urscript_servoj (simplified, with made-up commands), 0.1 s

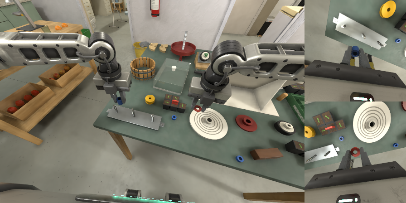R joints 95 44 -99 120 -95 83 -90, 387 -150 171, 8 -2 -100, -25 -97 0, 28. L joints 94 45 -99 113 -90 83 -112, 400 160 170, 0 0 -100, 0 -100 0, 22. Torso joints 466. Base. Camera 117 6 514, 64 5 -77, 8 -100 0
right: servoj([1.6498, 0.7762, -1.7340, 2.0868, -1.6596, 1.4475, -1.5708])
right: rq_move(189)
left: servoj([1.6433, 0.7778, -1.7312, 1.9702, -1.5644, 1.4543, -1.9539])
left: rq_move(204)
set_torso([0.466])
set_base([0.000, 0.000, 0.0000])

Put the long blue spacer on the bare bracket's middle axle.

right: servoj([1.6519, 0.7763, -1.7322, 2.0870, -1.6564, 1.4490, -1.5712])
right: rq_move(255)
left: servoj([1.6324, 0.6523, -1.7545, 1.8627, -1.5669, 1.4161, -1.9357])
left: rq_move(254)
set_torso([0.465])
set_base([0.000, 0.000, -0.0001])
